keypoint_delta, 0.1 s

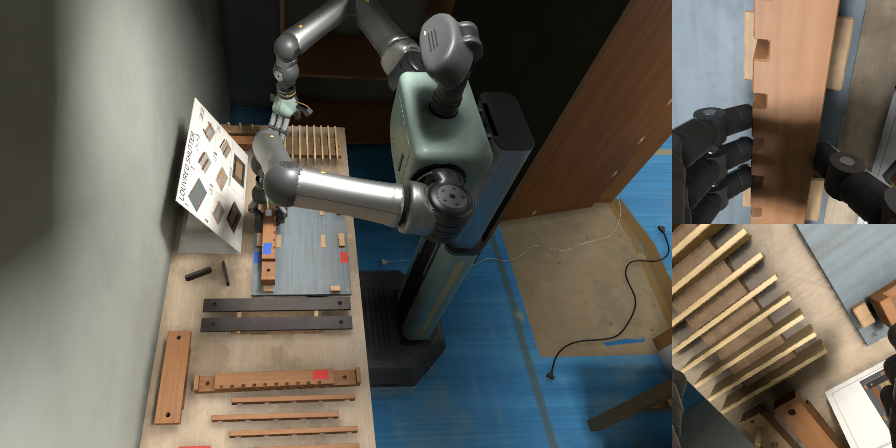R -68 1134 1218, 1 100 0, -45 0 -89, 126, tips 0 -75 145, 23 74 147, 0 74 147, -23 74 147. L -105 1230 916, 4 100 -3, -100 4 -6, 34, tips 0 26 144, 23 -26 146, 0 -26 146, -23 -26 146. Base. Camera 1289, 7 81 59, 100 -9 0

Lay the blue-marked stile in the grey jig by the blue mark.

R500500500 L500502503515499500485500498t500471488i500515495m500515495r500515495 B500500500
